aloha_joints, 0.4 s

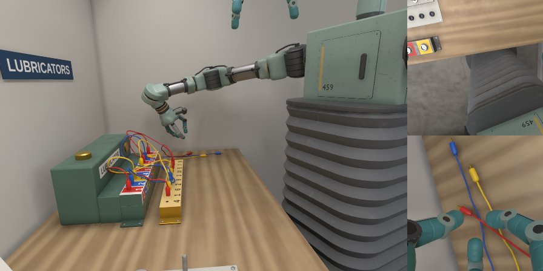R joints 74 62 -85 61 138 -147 42, 378 -596 135, -55 -14 -82, 79 22 -57, 29, tips 0 -23 147, 19 11 147, -19 11 147. L joints 130 9 -85 85 -98 129 -54, 383 -22 519, 0 0 -100, 0 -100 0, 142, tips 0 82 147, 71 -41 147, -71 -41 147. Torso joints 474. Base. Camera 713 440 384, -39 -89 -23, -91 40 -3
[2.266, 0.152, -1.478, 1.478, -1.702, 2.257, -0.943, 1.00, 0.000, 0.082, 0.147, 0.071, -0.041, 0.147, -0.071, -0.041, 0.147, 1.296, 1.079, -1.478, 1.056, 2.401, -2.562, 0.730, 0.20, 0.000, -0.023, 0.147, 0.019, 0.011, 0.147, -0.019, 0.011, 0.147, 0.474, 0.000, 0.000, 0.000]

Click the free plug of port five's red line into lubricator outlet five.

[2.265, 0.153, -1.476, 1.481, -1.702, 2.256, -0.940, 1.00, 0.000, 0.082, 0.147, 0.071, -0.041, 0.147, -0.071, -0.041, 0.147, 1.114, 0.894, -1.436, 0.734, 1.945, -2.415, 0.259, 0.20, 0.000, -0.023, 0.147, 0.019, 0.011, 0.147, -0.020, 0.011, 0.147, 0.474, 0.000, 0.000, 0.000]
